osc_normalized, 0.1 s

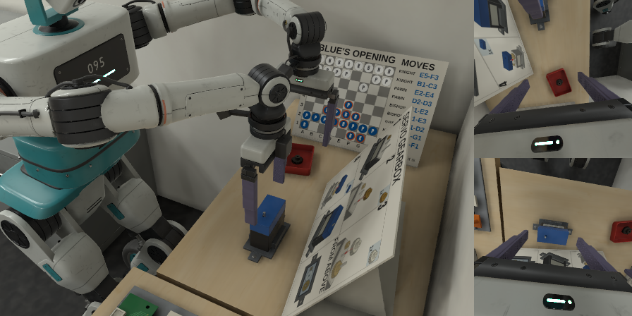R 537 12 121, 1 0 -100, 0 100 0, 128. L 525 231 143, 0 0 -100, -100 0 0, 128. Camera 793 -581 720, -38 70 -61, 89 46 -2

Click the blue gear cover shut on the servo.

[-0.061, 0.000, 0.067, 0.000, 0.000, 0.000, -1.00, 0.000, 0.000, 0.000, 0.000, 0.000, 0.000, -1.00]
